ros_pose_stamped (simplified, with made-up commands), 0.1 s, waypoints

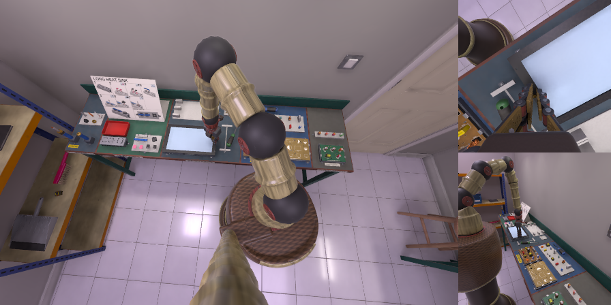R 513 139 39, 1 0 -100, 75 66 1, 7. Base. Camera 33 179 1053, 34 -10 -93, -27 -96 0
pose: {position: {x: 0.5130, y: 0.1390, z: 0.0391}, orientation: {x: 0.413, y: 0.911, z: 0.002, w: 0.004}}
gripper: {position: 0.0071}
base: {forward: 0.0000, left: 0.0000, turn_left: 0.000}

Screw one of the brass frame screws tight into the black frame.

pose: {position: {x: 0.5165, y: 0.1412, z: 0.0384}, orientation: {x: 0.628, y: 0.778, z: 0.004, w: -0.001}}
gripper: {position: 0.0000}
base: {forward: -0.0003, left: -0.0007, turn_left: 0.000}
